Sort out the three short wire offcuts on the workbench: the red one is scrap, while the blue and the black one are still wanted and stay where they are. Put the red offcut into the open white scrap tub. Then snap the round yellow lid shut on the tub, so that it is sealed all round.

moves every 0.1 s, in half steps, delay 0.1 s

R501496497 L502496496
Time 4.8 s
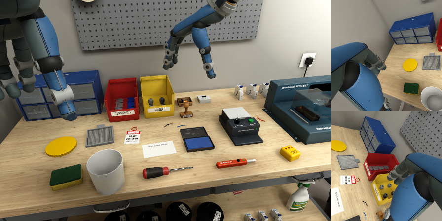C531 R519565432500600500420500560154t526483696i537667699m507668700r478668694e563439327 L437544342500600500580500440154t526517696i537333698m507332700r478331694e452456212

Ri499500500m500497500
Ri496500500m500469498r500484502
Ri493500499m501431477r500434490 L499498496
R501496494i492500499m503415440r502407454 L499498496
Ri494501499m503440433r504422417
Rm503475453r504465427
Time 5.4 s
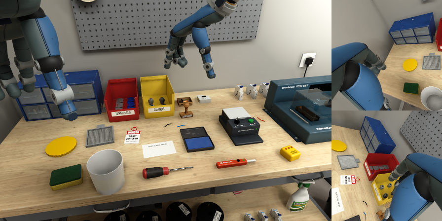C531 R519565432500600500420500560116t526483696i529667698m509582656r479582664e563439327 L437544342500600500580500440154t526517696i537333698m507332700r478331694e452456212

Ri499500500m501494482
Rm500498490
Rt500501500i500499500m500500493
R508500497500504500500t500509502i499491503r500500499 L494500492500502500500
R519504500500512500500t500514502i499486502 L487506484500506500500
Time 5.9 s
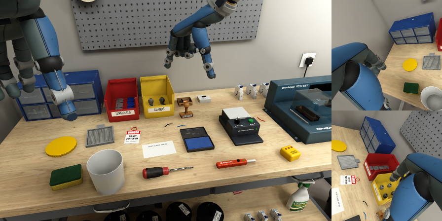C531 R519565432500600500420500560110t527483696i527666698m510570620r482564607e563439327 L437544342500600500580500440154t526517696i537333698m507332700r478331694e451456212

R534510501503524501500t500514501i500482501 L474516474500512500500
R548514504503536501500i500488500 L462526465502518499500
R558516505503544501500i500489500e476506485 L450532456502522499500
R565518508503546501500t500500498i500487500e468510485 L444538448502526499500
R568520508504548499500t500503498i500488500e464512485 L439540447500528500500
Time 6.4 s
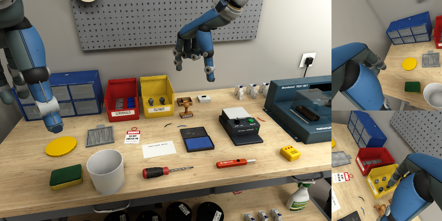C531 R527568433499600500434499575081t527500699i526643700m511570620r482564607e562438323 L431549337500600500573500432154t526517696i537333698m507332700r478331694e443460203

R568522508503548498500t500510500i500489500 L438542445500528500500
R568522508503548498500t500512500i500488500 L439542447500528500500
R568522508503548498500t500512500i500488495 L438544445502528499500
R568522508503548498500t500511500i502488488 L438544445502528499500
R568522508503548498500t500511500i504488480e441532491 L437544444502528499500
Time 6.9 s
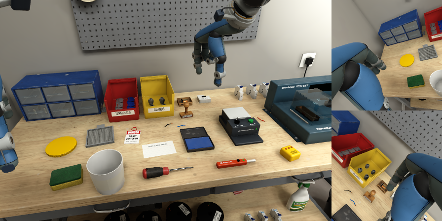C531 R540573436499600502462498593057t527513698i527621697m511570620r482564607e557439320 L418558327500600500558500418154t526517696i537333698m507332700r478331694e431471189

R567522506503548498500t500511500i503490485e435536492 L435542445500528500500
R567522506503548498500t500510496i502490492e429542494 L436542446500528500500
R568522508503548498500t501510490i501490498e424546497 L440540449500526500500
R568524508503548498500t502511484i502488499e415556498 L448536453500524500500
R568524508503548498500t502511482i501494500 L456530459500520500500
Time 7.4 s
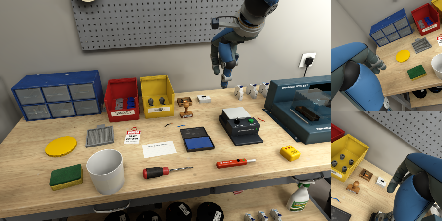C531 R553577438500600504495496600030t528531692i531604679m511570620r482564607e547445318 L405567317500600500540500408154t526517696i537333698m507332700r478331694e422484176

R569524510503550498500t501510488i500495500 L465522468500516500500
R567524511503550498500t501508494i500498500 L477514479
R566526509503548498500t500507498
R566524509503548498500t500506500
R568524508503548498500t500507500e394624510
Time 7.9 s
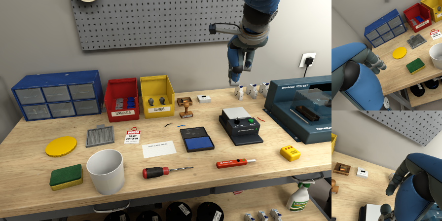C531 R567583440501600505529495596013t529545676i532597679m511570620r482564607e529460319 L399571312500600501531500405154t526517696i537333698m507332700r478331694e419489172

R569524510503548498500e400630516
R569524510502548496500t500504500e408636520
R569524510502548496500t500499500
R569524510502550496500t500502498i500495498m500500498r500500498
R567524511505550497500t500502500i500499500m500499500r499500500
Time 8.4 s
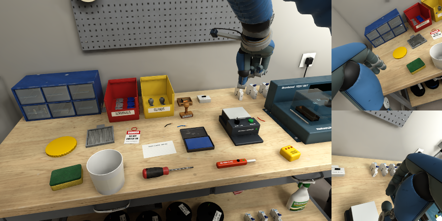C531 R580588442503600505559494580007t530551676i532597679m511570619r482564606e514482323 L399571312500600500532500405154t526517696i537333698m507332700r478331694e419489172

R569524510505548497500t500504499i500497499m500500499r500500499 L502496496
R571538510503546498500t500501501i500502501m500500501r500500501
R579558510502542496500
R579584510501532497500e492604572
R574602511m500500501e502586573
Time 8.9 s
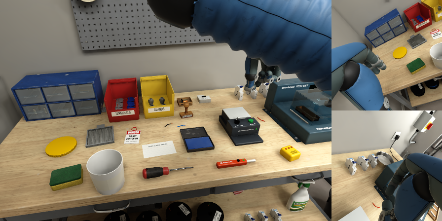C531 R594596445505600506582492557004t530553676i532596678m511570619r482564606e509503334 L399571312500600500532500405154t526517696i537333698m507332700r478331694e419489172

R560600508502508499500
R547584505
R532554501
hold
R505506497
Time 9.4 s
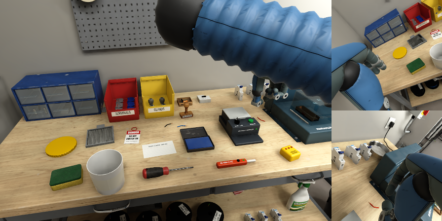C531 R605614447506600505585492552004t530553676i532597679m511570620r482564606e512509345 L400571312500600500532500405154t526517696i537333698m507332700r478331694e419489172

hold
hold
hold
hold
hold
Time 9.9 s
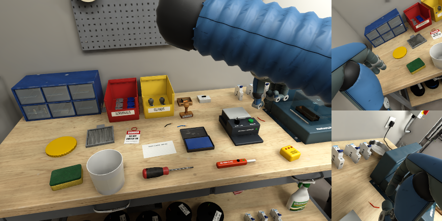C531 R605614447507600506585491552004t530553676i532597679m511570620r482564606e512509345 L399571312500600500532500405154t526517696i537333698m507332700r478331694e419489172

R502494496 L502496496
R502492496 L503494493
hold
R502492496
hold
hold
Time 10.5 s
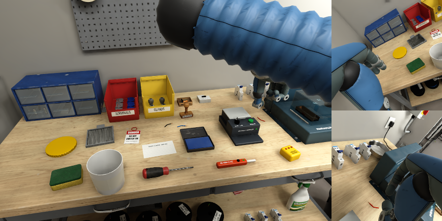C531 R605614446507600506585491552004t530553676i532597679m511570620r482564606e512509345 L400571312500600500532500405154t526517696i537333698m507332700r478331694e419489172

hold
R504516502
R507538507
R510560512
R513570516e509550535
R512572514e506554532
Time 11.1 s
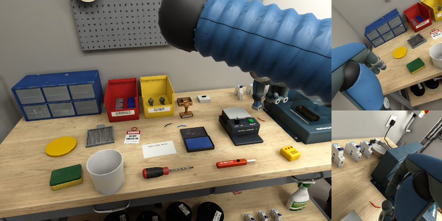C531 R606620448507600505585492552004t530553676i532597679m511570620r482564606e513512349 L400571312500600500532500405154t526517696i537333698m507332700r478331694e419489172

R510570512e504558528
R509564506e502552521
R505556504e501548516
R503544498e498540508
R501530497e499532506
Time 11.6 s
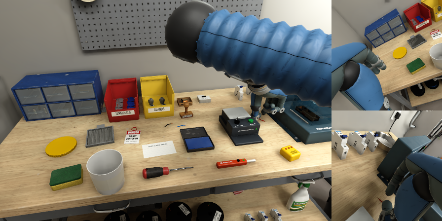C531 R608634450507600505585492552004t530553676i532597679m511570620r482564606e515520354 L400571312500600500532500405154t526517696i537333698m507332700r478331694e419489172

Re494528499 L501496497
hold
R502500496
hold
hold
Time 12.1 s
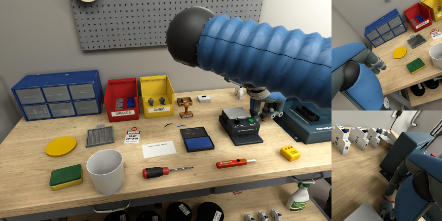C531 R608637450506600506585492552004t530554675i532597679m511570620r482564606e515520355 L400571312500600500532500405154t526517696i537333698m507332700r478331694e419489172

Rt500504501i500495500
hold
Ri500495500
Rt500503500i501495500
Rt500503500i501495500
R503502498t500503500i501495500
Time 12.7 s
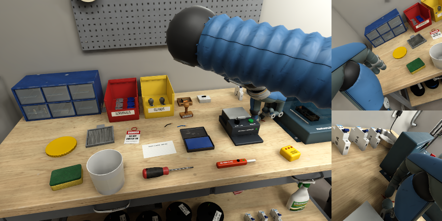C531 R608637450506600506585492552000t530558676i533590679m511570620r482564606e516520355 L400571312500600500532500405154t526517696i537333698m507332700r478331694e419489172

Rt500503500i500495500
Rt500504500
hold
R499500496t500504500
Rt500500499m500500499
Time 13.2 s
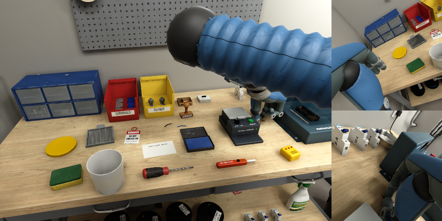C531 R608637451507600506585491552000t530562676i533586678m511570620r482564606e516520355 L400571312500600500532500405154t526517696i537333698m507332700r478331694e419489172

Rt500502498i500497498m500500495r500501496
Ri501496498m500499495r500500495
Rm500499495r500500495
Rm500500495r500500495
Rt500502500i500498500m500500495r500500495
